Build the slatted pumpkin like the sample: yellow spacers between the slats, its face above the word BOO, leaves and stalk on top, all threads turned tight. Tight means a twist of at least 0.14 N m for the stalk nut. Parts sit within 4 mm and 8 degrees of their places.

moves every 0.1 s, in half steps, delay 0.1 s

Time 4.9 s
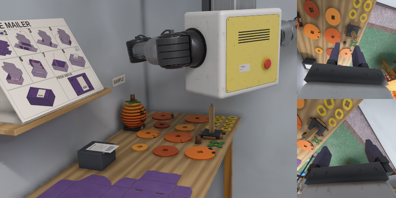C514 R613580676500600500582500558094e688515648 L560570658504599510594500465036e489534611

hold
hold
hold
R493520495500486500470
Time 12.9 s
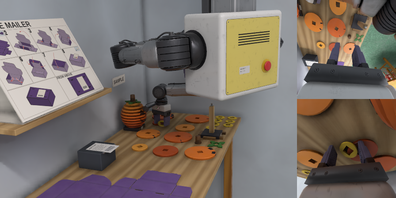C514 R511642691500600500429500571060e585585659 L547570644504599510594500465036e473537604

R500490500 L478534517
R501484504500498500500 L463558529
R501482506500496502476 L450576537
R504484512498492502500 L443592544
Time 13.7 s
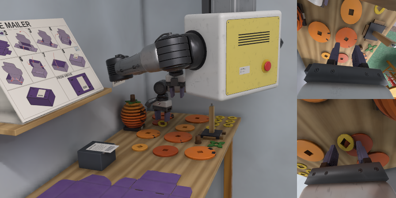C514 R513638695498600498421500561046e587583661 L529599658504599509594500465036e468550598

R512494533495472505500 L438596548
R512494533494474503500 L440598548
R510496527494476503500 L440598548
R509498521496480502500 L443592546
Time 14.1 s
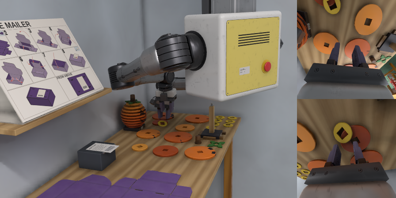C514 R515637701497600493411500545036e587580664 L517619668504599509594500465036e470558596

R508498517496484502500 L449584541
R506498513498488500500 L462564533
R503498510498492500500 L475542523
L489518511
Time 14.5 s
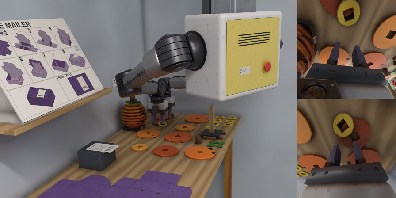C514 R517636705496599491406500535036e586577665 L507635675504599509594500465036e477566597

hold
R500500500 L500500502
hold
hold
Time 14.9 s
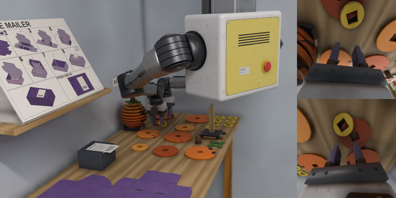C514 R517636705496599490406500534036e585577665 L506637676504599510594500465036e478567598

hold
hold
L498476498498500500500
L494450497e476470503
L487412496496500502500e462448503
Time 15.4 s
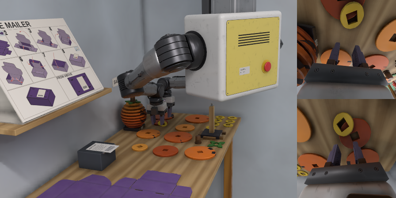C514 R517636705496599490406500535036e585577665 L506635676504599509594500465036e478566598

R498498500502498500528 L481388494494500503500e458438501
R497492494506492497500 L475372491492500501500e458432499
R498484488512484496500 L464372487492500503500
R493474481522470495500 L441392477492500503500
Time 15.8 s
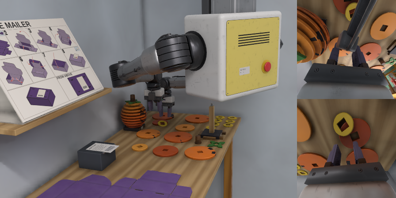C514 R517636705497600492405500532038e586577665 L502614675502600506594500465036e470554598

R492470473531458494500 L419420468492500503500
R488476467538452495500 L421456470492498501500
R485490464538448497500 L443482477
R487508465536452501500 L472498489498500500500
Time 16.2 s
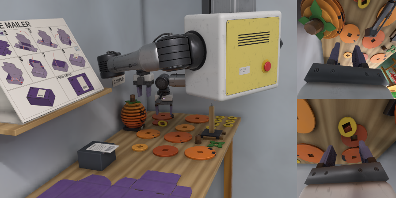C514 R515630700500599512400499506064e591577667 L488596669500600501594500466036e459545593

R490522469531460502500 L489500495
R493528479521472503500
R493524489510484503500
R498514496504494501500
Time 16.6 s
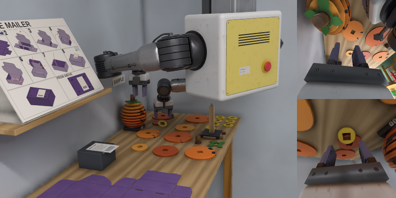C514 R512633693493594532403500477064e596580666 L485596668500600500594500466036e457545591

hold
R500500500
hold
hold
R500516500502500502500
